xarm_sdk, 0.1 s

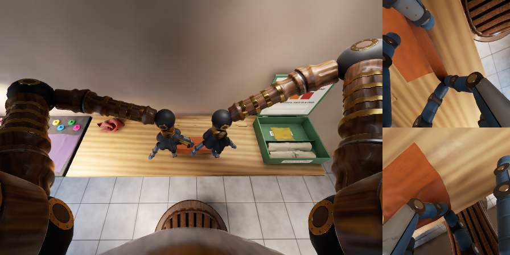R 455 -122 124, 0 0 -100, -99 -17 0, 0, tips 0 -10 175, 124 0 174, 0 7 174, -115 0 177. L 456 102 124, 0 0 -100, -94 -34 0, 0, tips 0 9 176, 115 0 177, -1 -9 177, -124 0 174. Base. Head 0 56. Camera 108 0 872, 56 0 -83, 0 -100 0
right.set_servo_cartesian([455.3, -121.6, 124.1, 179.8, 0.0, -80.1])
right.set_gripper_position(0)
right.move_thumb(0.0, -10.0, 175.3)
right.move_index(124.1, 0.0, 174.1)
right.move_middle(-0.4, 7.2, 174.1)
right.move_ring(-115.1, 0.1, 176.8)
left.set_servo_cartesian([456.3, 102.2, 124.0, 179.7, -0.1, -70.2])
left.set_gripper_position(0)
left.move_thumb(0.0, 8.9, 176.4)
left.move_index(115.2, 0.0, 177.0)
left.move_middle(-1.4, -9.1, 176.5)
left.move_ring(-124.3, 0.0, 174.0)
base.move(0.0, 0.0, 0.0)
head.move(-0.1, 56.0)

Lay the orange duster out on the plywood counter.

right.set_servo_cartesian([469.7, -121.8, 118.4, 177.6, -0.1, -80.1])
right.set_gripper_position(1)
right.move_thumb(0.0, 2.4, 166.4)
right.move_index(129.2, 0.0, 170.7)
right.move_middle(0.1, -11.1, 160.3)
right.move_ring(-115.2, 0.1, 176.7)
left.set_servo_cartesian([470.8, 102.0, 118.6, 177.4, -0.4, -70.2])
left.move_thumb(0.0, -6.2, 166.6)
left.move_index(115.3, 0.0, 176.9)
left.move_middle(0.1, 15.0, 159.4)
left.move_ring(-129.5, 0.0, 170.9)
base.move(0.1, 0.0, 0.0)
